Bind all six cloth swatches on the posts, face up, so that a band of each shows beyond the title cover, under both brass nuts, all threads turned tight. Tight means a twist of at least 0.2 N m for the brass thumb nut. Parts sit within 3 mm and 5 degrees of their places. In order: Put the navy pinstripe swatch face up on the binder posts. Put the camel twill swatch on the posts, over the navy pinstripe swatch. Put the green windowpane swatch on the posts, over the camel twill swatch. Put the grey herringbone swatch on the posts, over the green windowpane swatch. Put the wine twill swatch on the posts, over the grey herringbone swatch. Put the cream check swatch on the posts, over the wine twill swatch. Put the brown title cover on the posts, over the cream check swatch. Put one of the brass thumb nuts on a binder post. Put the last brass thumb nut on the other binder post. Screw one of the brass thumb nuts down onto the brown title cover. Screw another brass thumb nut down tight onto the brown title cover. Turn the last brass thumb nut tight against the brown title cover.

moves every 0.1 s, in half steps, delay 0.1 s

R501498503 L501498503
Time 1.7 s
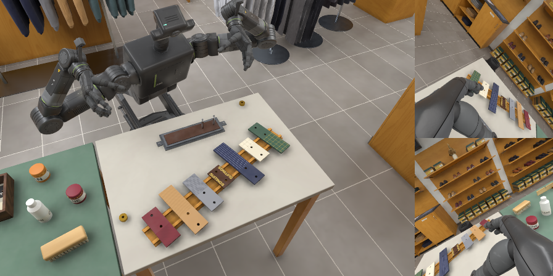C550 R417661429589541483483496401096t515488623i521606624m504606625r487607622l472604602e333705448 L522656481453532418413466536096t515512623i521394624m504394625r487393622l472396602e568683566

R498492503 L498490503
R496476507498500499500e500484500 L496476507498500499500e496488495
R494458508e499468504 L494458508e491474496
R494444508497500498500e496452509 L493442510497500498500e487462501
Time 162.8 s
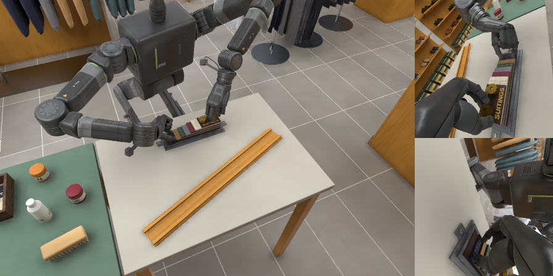C550 R460712432557578525460500592012t514528624i515567625m506543573r490541565l479540559e371666411 L503701450500600501543499590021t515472625i524437625m506436625r490460566l479461560e554614526

L500498500500512500500t502473490i498511496m499512495e520528504
L500498500500534500500t503470488i498513495m499513494r500500497e549576507
L499498502499550502500t503470488i498513495m499513494r500500497l501500497e562612508
L499496502499558502500r500500497e551618502
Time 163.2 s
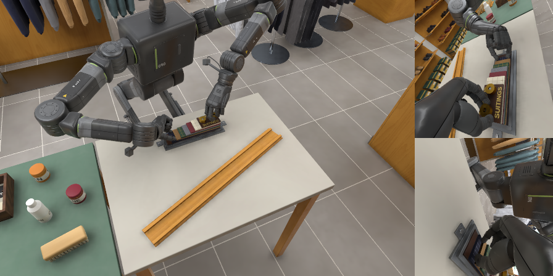C550 R460712431557578525460500592012t514528624i515567625m506543573r490541565l479540559e371666411 L503701450500600501559499581017t516470624i524439625m505437624r490460563l479461557e561627527

L499496502499570502500r500500497e538632487
L500496500500588500500r500500497l500500498e519634469
L500498500500602500500
L497498501500612500500t501471489r500499497l500500498
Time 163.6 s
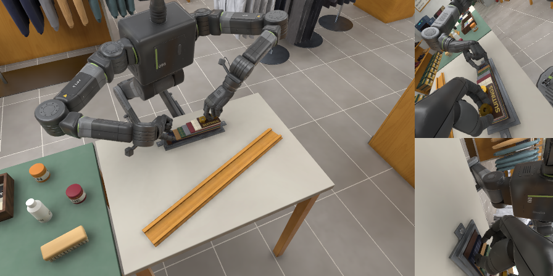C550 R460712431557578525460500592012t514528624i515567625m506543573r490541565l479540559e370666411 L503702450500600501594499535017t517470624i524438625m505437624r491460559l479461554e565651521

L497498501499616502500
L497496501499616502500e445516412
L497498501500616500500t501472489r499499499l500499499e435496410
L496498500499614497500e429484414
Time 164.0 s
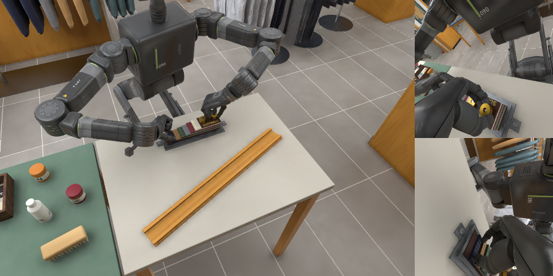C550 R460712431557578525460500592012t514528624i515568626m506543573r490541565l479540559e370666411 L503701450499600500591501458017t516470624i524438625m505437624r491459557l479461552e556656505

L496498500501616498500t500473490i498513496m501512495r499499499e427484424
L495496502500616500500e426460433
L495496502500618500500t500474490r500498499l500499499e425430445
L497498501499616497500t499475490i498512496m499511495e433430459
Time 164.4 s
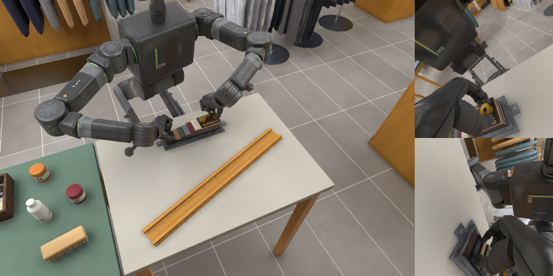C550 R460712431557578525460500592012t514528624i515568625m506543573r490541565l479540559e370666411 L503701450498600500532501405017t516470624i524438625m507437625r490458556l479460551e542649492

L499498502499616497500t499476491i498511496e444454468
L499498502499616497500t499477492m499511496l500499500e455464477
L499496502499596497500
L499496502499554497500e484478496
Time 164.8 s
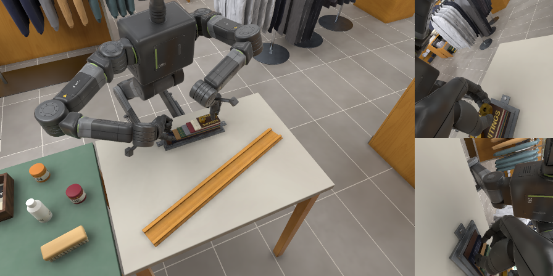C550 R459712431557578525460500592012t514528624i515567625m506543573r490541565l479540559e371666411 L503701450499600501465500406017t516470624i524438625m506437625r490457556l478458551e535642488

Lt499478492
L499498502
hold
Lt499482494i498509497m500509496
L499498502498502499500t500493498i499503499m500503499
L499498502498496499500t500501500i500499500m500499500
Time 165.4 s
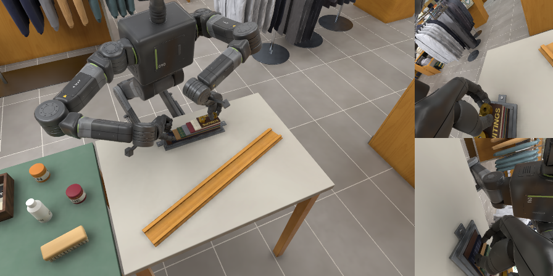C550 R459712431557578525460500592012t514528624i515567625m506543573r490541565l479540559e370666411 L503701450499600501452500413018t516470624i524438625m507437625r490457556l478458551e533640487

L499498502499460497500t500501500i500499500
L499498502499418497500t500502500i500499500m500498500
L501498503499392497500t500502500i500498500m500498500e525512513
L502498501500386500500t500505500i500496500m500495500r500500501l500500501
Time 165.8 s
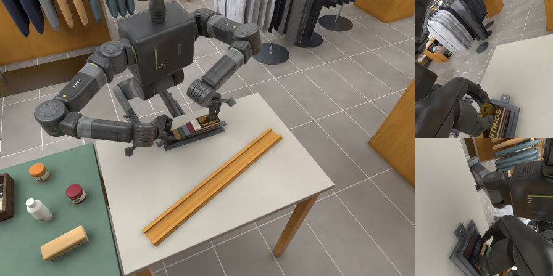C550 R459712432557578525460500592012t514528624i515567625m506543573r490541565l479540559e371666411 L502701450499600500486500401023t516472624i525435625m507434626r490457556l478458551e536642489

L502498501500386500500i499494500r500502504l501502503
L501500503500386500500t499503500i499496500r500501503l501503504e561510547
L503498503501386498500r500502506l500501504
L501496503500386500500r500500504l500501502e568494571
